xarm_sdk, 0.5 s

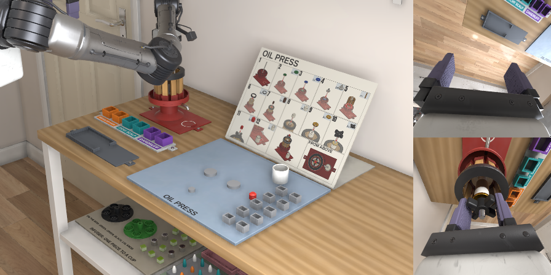R 638 -233 202, 0 0 -100, -100 0 0, 46. L 378 -30 387, 0 0 -100, -12 -99 0, 94. Base. Camera -990 -1202 837, 80 41 -44, 45 -89 1
right.set_servo_cartesian([638.2, -233.1, 202.4, -180.0, 0.0, -90.1])
right.set_gripper_position(415)
left.set_servo_cartesian([378.3, -29.9, 387.2, -179.7, -0.1, -6.9])
left.set_gripper_position(850)
base.move(0.0, 0.0, 0.0)

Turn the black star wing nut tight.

right.set_servo_cartesian([638.6, -234.0, 202.4, -180.0, 0.0, -119.2])
right.set_gripper_position(577)
left.set_servo_cartesian([378.4, -30.2, 387.3, -179.8, -0.1, -6.9])
base.move(0.0, 0.1, 0.0)
